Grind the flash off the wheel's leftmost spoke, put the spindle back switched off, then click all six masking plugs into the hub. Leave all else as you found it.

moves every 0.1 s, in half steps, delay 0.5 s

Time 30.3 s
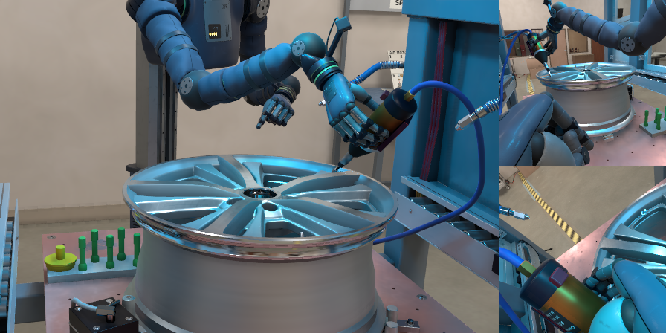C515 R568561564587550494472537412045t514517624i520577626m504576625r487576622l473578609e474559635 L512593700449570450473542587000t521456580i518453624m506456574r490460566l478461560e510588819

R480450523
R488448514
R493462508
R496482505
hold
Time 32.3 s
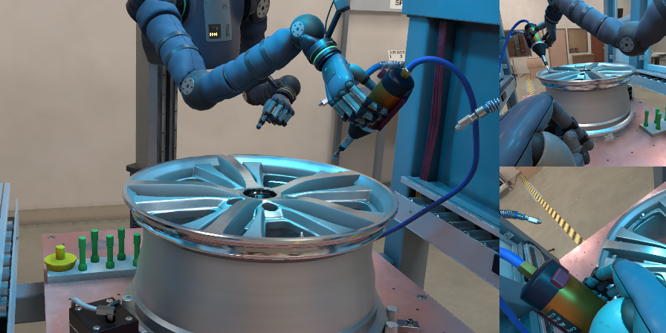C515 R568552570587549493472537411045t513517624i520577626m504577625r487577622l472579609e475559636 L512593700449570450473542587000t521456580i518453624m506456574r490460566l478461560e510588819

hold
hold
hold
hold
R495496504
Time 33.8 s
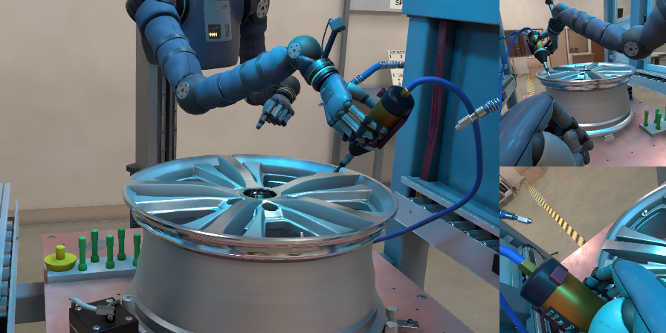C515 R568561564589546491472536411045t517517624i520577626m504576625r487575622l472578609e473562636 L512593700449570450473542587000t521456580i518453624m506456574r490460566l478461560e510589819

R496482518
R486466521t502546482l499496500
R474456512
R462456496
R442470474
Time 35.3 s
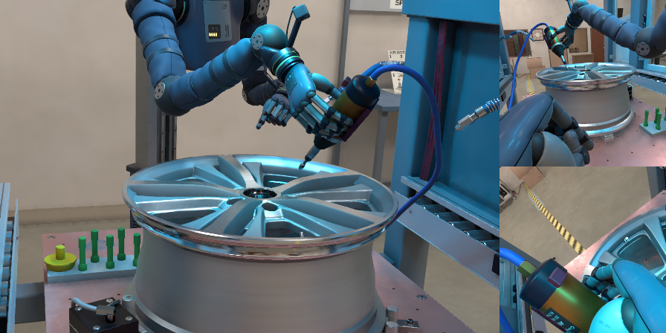C515 R547555553589545491473535410044t514517624i520577625m504576625r487576622l472579609e459563630 L512593699449570450473542587000t521456580i518453624m506456574r490460566l478461560e510589819

hold
hold
hold
hold
hold
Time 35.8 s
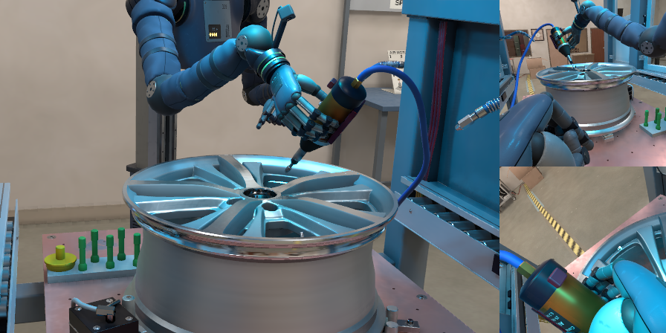C515 R541555549589545491473535410044t514517624i520577625m504576625r487576622l472579609e456562629 L512593700449570450473542587000t521456580i518453624m506456574r490460566l478461560e510589819

hold
hold
hold
R498494504
R504504502499502496500
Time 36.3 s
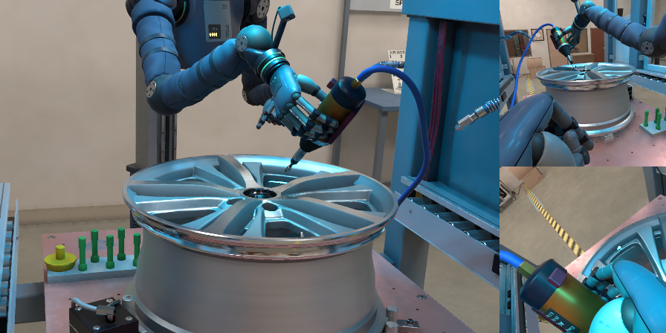C515 R541555549589545491473535410044t514517624i520577625m504576625r487576622l472579609e456562629 L512593700449570450473542587000t521456580i518453624m506456574r490460566l478461560e510589819

R510516500497504492500t505546483r501494499l497495501
R514522492
R515518483
R511506489m500488497l497497500
R507496502
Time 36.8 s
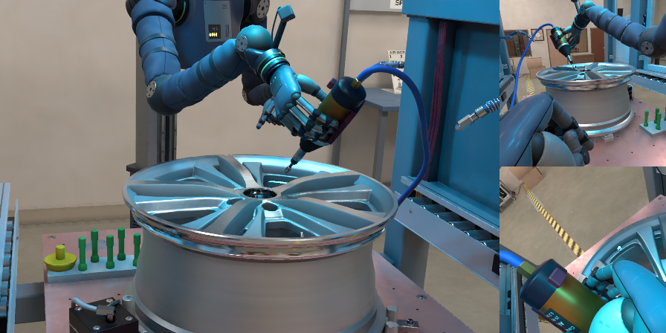C515 R541555549589545491473535410044t514517624i520577625m504576625r487576622l472579609e456562629 L512593700449570450473542587000t521456580i518453624m506456574r490460566l478461560e510589819

R504492509
R506490511l498496500
R507490510
R509492508
R507492510
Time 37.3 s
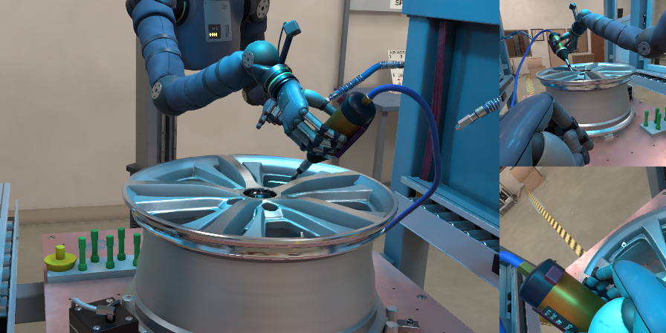C515 R546561546590543489472535410044t516517624i520577625m504575625r487574622l472578609e459563630 L512593700449570450473542587000t521456580i518453624m506456574r490460566l478461560e510589819

R507492510
R507492510t501546482l498496500
R507492510
R506492511
R507492510
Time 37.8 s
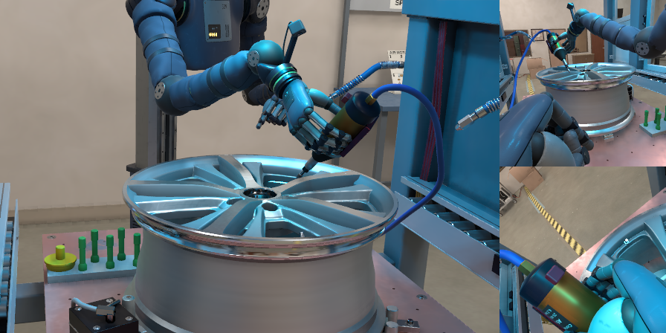C515 R548561548590543489472535411044t516517624i520577625m503575625r487574622l472577609e460563631 L512593700449570450473542587000t521456580i518453624m506456574r490460566l478461560e510589819

R506494508
R506492508
R506492508
R506490511498500497500
R495480519
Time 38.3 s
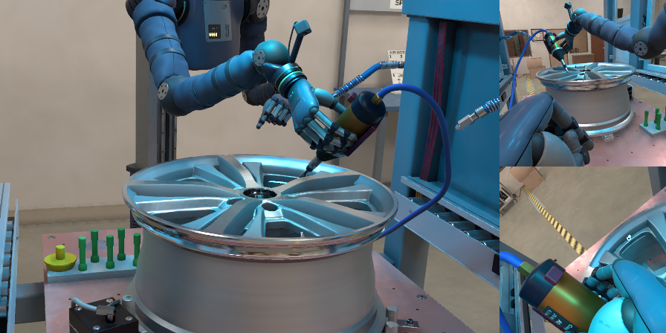C515 R551560550590543489472535411044t516517624i520577625m503575625r487574622l472577609e462563632 L512593700449570450473542587000t521456580i518453624m506456574r490460566l478461560e510589819

R484466525
R483452521e487496493
R488448514
R493462508
hold
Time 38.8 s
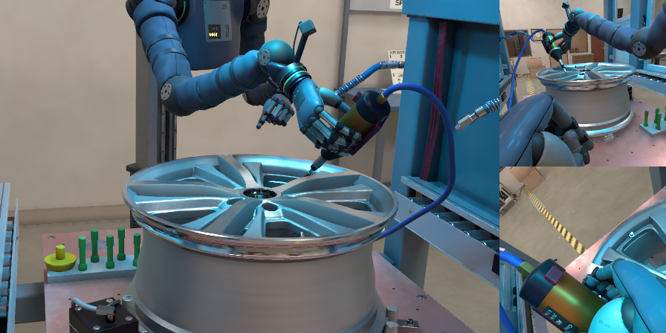C515 R553560552590543489472535411044t516517624i520577625m503575625r487574622l472577609e464563632 L512593700449570450473542587000t521456580i518453624m506456574r490460566l478461560e510589819

hold
hold
hold
hold
hold
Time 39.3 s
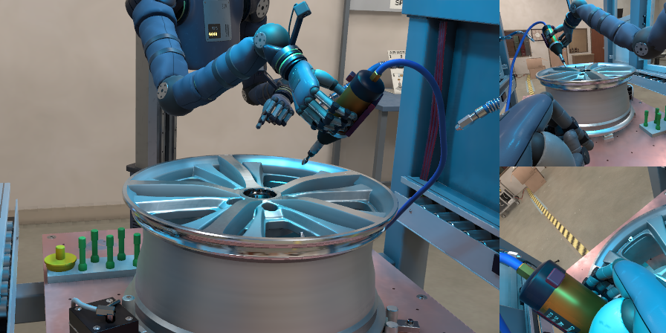C515 R550552555590542489473535410044t513517624i520577625m503576625r487575622l472579609e462563631 L512593700449570450473542587000t521456580i518453624m506456574r490460566l478461560e510588819

hold
hold
hold
hold
R496490505
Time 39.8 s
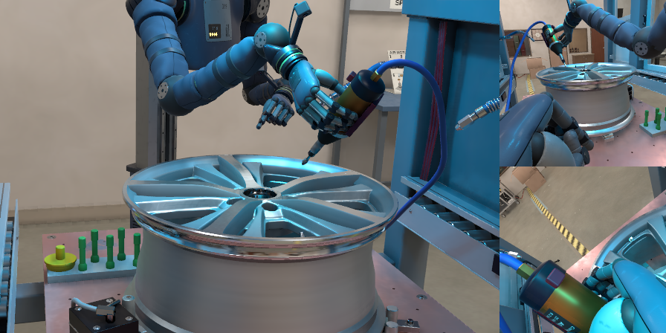C515 R551552555590542489473535410044t513517624i520577625m503576625r487575622l472579609e462563631 L512593700449570450473542587000t521456580i518453624m506456574r490460566l478461560e510588819

Rt505546483r500494499
hold
R494492512500498500500
R484492532501494504500
R473490556502488509500
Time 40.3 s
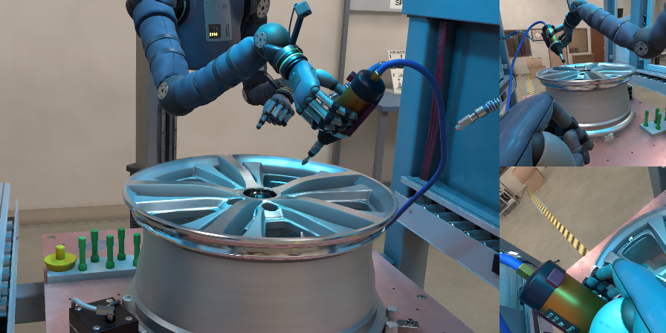C515 R551552555590542489473535410044t513517624i520577625m503576625r487576622l472579609e462563631 L512593700449570450473542587000t521456580i518453624m506456574r490460566l478461560e510588819

R463490584501480512500
R457490598501476514500
R456492604501474514500e444518503
R456492604501472514500t506546483l497495500
R456494604502472516500
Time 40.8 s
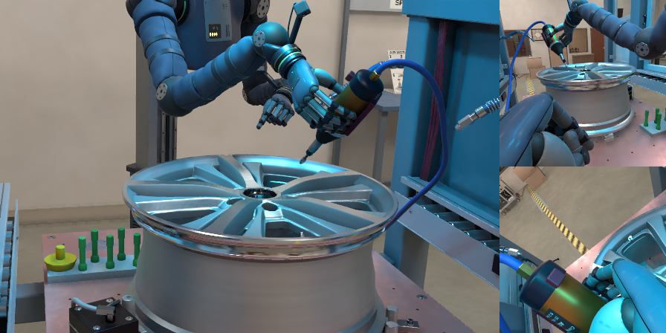C515 R550552558589544491474534410044t513517624i520577625m503576625r487575622l472579609e460564632 L513593700448570450472542587000t521456580i518453624m506456574r490460566l478461560e510588819

R457494601503472518500
R457496601503472518500
R455502602502472516500
R457512601502472516500
R457524598502472516500
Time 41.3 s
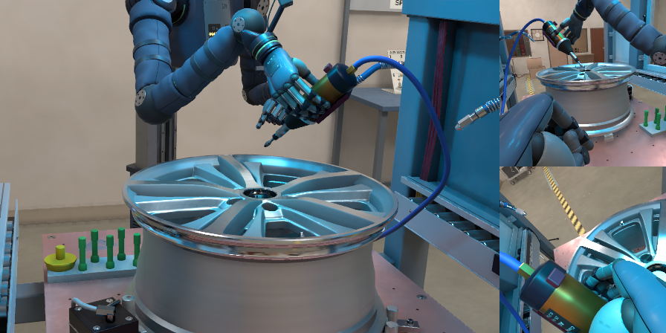C515 R539552583583555510489533406044t514517624i520577625m503576625r487575622l472578609e447569633 L512593700448570450473542587000t521456580i518453624m506456574r490460566l478461560e510588819

R458536593497472512500
R457548586492472509500
R460560579489472506500
R462570575490474503500 L497502500499502498500
R461576568490474503500e413516557 L493510488495508494500
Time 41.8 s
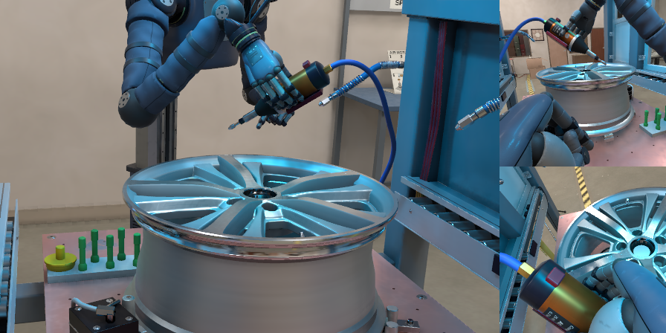C515 R527554611568567530508534406044t515517624i520577625m503576625r487575622l472578609e438572635 L512593700448570450473542587000t521456580i518453624m506456574r490460566l478461560e510588819

R461578560488474504500e411506555 L491518474491514489500
R459580552489478506500e414500556 L488524461488520484500
R456582544486482508500 L485530454485526481500
R452584536483488513500 L482534451486526478500
R449584532478496517500 L482534451486526478500
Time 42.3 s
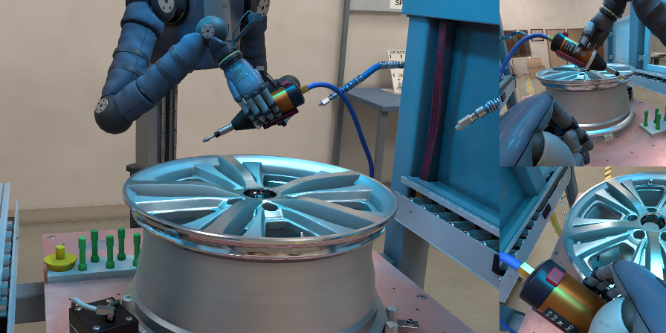C515 R515570633554574540529528409044t515517624i520577625m503576625r487575622l472578609e420579645 L512593700448570450473542587000t521456580i518453624m506456574r490460566l478461560e510588819

R445582527476500518500 L482532453484526479500
R444582523476498518500 L483532455484526479500
R445584517476498518500 L482534453487526480500
R445586514477500520500e466488551 L484534452487526480500
R444584513477500520500e472490549 L484532452486526478500
